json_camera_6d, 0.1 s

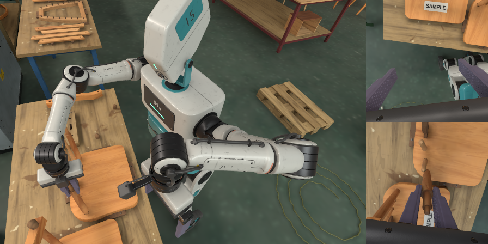R -417 262 855, -9 66 75, 92 -22 31, 22. L -50 228 588, -9 67 74, -62 -62 48, 128. Base. Camera 1111, 9 -67 -74
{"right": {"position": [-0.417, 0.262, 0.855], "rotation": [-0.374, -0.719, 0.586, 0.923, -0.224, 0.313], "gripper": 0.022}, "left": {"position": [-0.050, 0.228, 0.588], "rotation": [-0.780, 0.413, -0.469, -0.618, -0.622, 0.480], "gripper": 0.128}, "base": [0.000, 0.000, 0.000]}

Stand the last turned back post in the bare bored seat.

{"right": {"position": [-0.419, 0.275, 0.869], "rotation": [-0.374, -0.718, 0.587, 0.923, -0.224, 0.314], "gripper": 0.000}, "left": {"position": [-0.050, 0.228, 0.588], "rotation": [-0.780, 0.413, -0.470, -0.618, -0.622, 0.480], "gripper": 0.128}, "base": [0.000, 0.000, 0.000]}
